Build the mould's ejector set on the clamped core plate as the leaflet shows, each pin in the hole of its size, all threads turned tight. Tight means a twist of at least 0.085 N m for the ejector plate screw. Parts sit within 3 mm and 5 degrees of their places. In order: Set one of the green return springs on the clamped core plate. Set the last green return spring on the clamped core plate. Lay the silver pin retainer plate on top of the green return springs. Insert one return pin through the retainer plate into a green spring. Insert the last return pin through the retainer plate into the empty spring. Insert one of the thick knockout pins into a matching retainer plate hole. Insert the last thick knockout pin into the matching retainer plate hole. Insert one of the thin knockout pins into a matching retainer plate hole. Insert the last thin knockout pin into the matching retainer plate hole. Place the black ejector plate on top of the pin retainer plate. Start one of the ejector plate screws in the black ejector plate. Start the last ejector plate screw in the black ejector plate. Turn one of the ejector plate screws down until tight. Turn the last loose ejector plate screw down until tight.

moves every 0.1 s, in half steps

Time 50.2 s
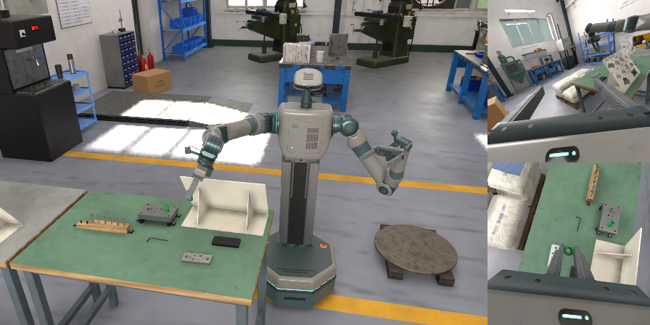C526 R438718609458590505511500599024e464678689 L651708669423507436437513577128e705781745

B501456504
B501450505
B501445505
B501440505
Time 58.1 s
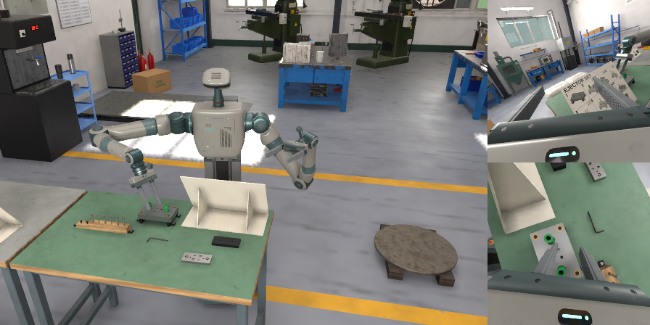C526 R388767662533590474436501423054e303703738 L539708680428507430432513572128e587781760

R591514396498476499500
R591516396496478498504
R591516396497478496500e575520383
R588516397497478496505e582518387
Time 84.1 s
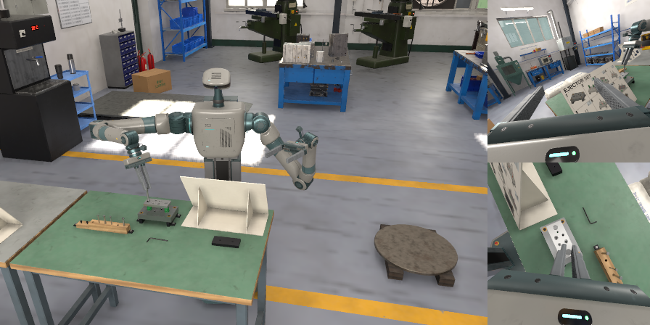C526 R377748675529591471429500430013e298697754 L539708680428507431432513572128e587781760

R501524503
R501534503
R501542503
R501550503
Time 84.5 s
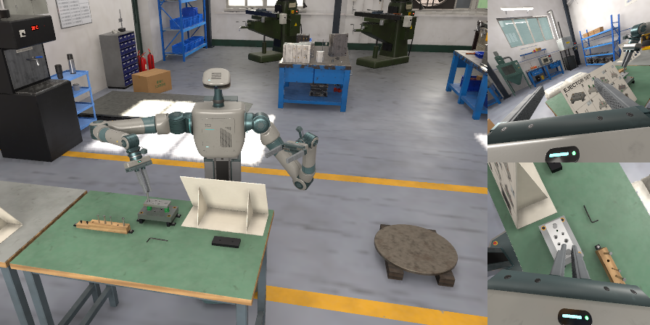C526 R377753675529591471429500430013e298698755 L539708680428507431432513572128e587781760

R501552503
R501548503
R501540503
R501528503
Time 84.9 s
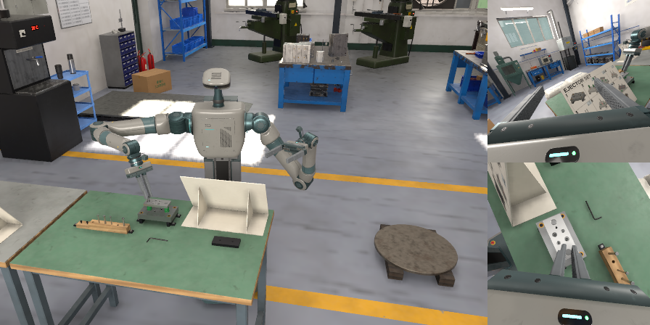C526 R377761675529591471429500429013e298700755 L538708680428507431432513572128e587781760

R501520503
R501512503
R501508503500500500512
hold
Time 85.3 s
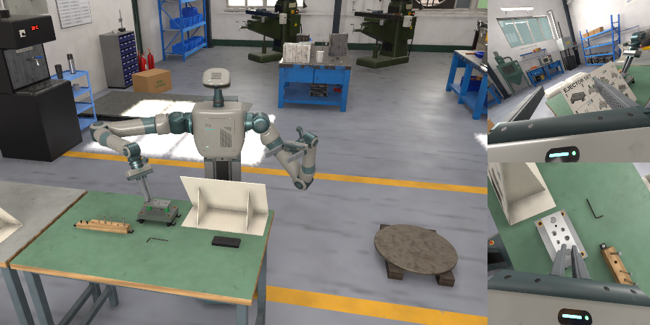C526 R377764675529591471429500430013e298701755 L539708680428507431432513572128e587781760

hold
hold
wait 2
R500490500500502500500
R496482498500504500500
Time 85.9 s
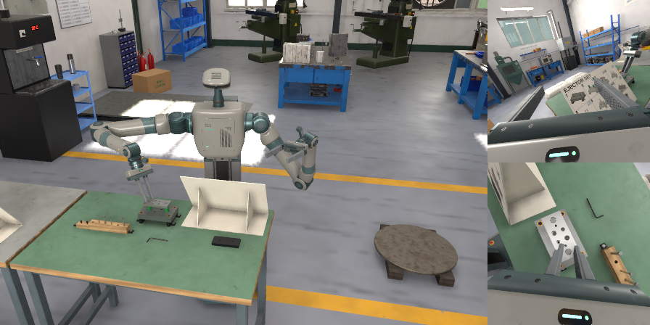C526 R377764675529591471429500430025e298701755 L538708680428507431432513572128e587781760

R490476488500514500500
R482480478500524500500
R469488464500538500500
R457496452500552500500
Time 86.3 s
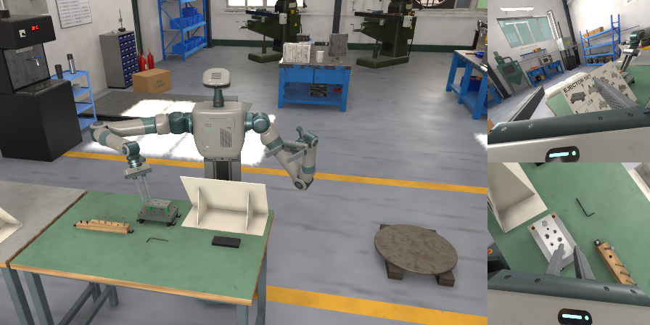C526 R375762671526591468421500438025e298701754 L539708680428507431432513572128e587781760

R447504437500566500500
R438510428500578500500
R430514422499586502500e513508448
R426514420499590502500e518510437
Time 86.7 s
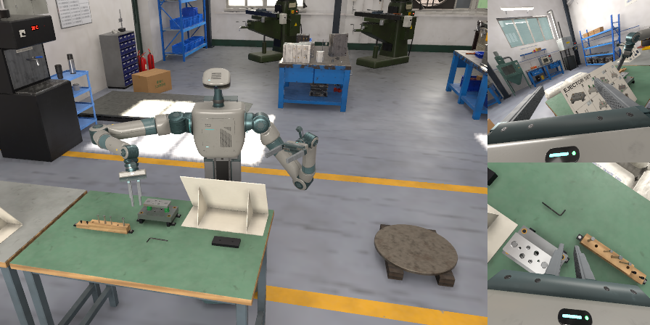C526 R364764659508591460402501480025e300702749 L538708680428507431432513572128e587781760

R429514424499586502500
R436512432499578502500
R447510446499566502500
R456508458497554501500
